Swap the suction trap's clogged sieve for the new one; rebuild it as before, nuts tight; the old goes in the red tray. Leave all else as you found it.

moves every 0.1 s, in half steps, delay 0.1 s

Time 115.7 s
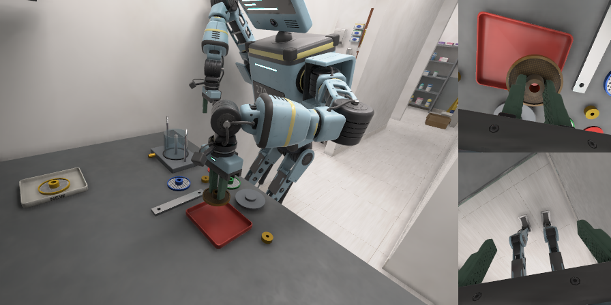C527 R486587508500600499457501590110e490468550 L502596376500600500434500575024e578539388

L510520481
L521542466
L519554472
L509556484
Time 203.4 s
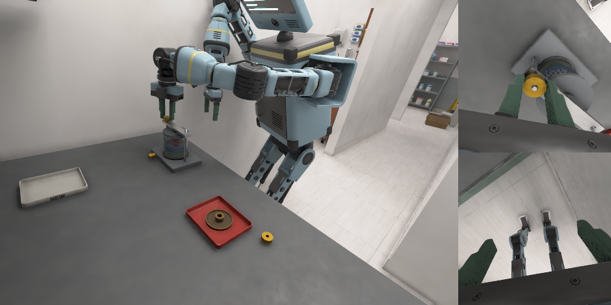C527 R487587512500600499459501591110e493468554 L448578463500600500590500456029e519529432

L500500500499610498500
L500500500499610498500e498496501
L500500500499612498500
L500500500499602498500
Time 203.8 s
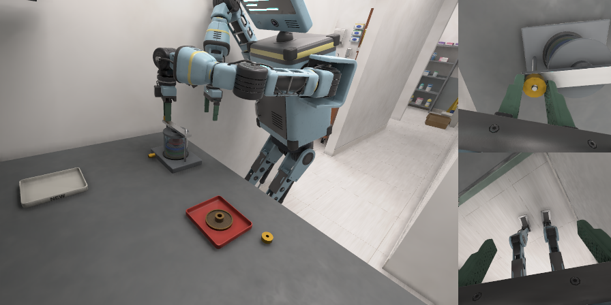C527 R487587512500600499459501591110e493468555 L448578463500600500528500404029e519528431

L500500500498564501500
L500500500498522501500
hold
hold
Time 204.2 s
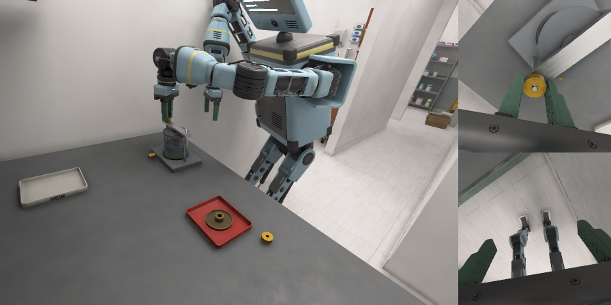C527 R487587512500600499459501591110e493468555 L448578463500600500479500402029e519529431

L500500500500500500510
L500500500500500500506
hold
hold
